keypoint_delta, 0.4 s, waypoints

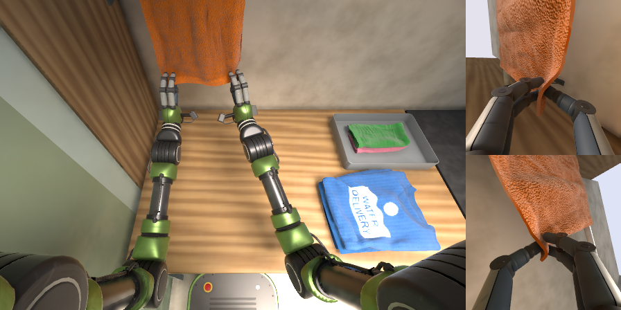R 4 446 572, -24 -70 67, 24 -71 -66, 0, tips 0 -6 141, 12 8 144, -12 7 144. L -191 452 571, 3 -75 67, 4 67 74, 0, tips 0 6 142, 12 -8 145, -12 -8 145. Base. Head 0 57. Camera 860, 0 84 54, 100 0 0

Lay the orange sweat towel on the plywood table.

R510471481497508507499501502t500513493i500490496m500488495 L505463477502512511502510513t500485492i500513494m500513494 B500500500
